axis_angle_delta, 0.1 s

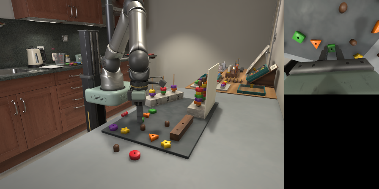R 432 -327 25, 0 0 -100, 41 -91 0, 25. Base. Camera 761 -892 314, -47 84 -28, 87 49 -2

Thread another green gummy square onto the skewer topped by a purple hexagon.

position: 0.1 1.4 2.2; gripper: 2.2
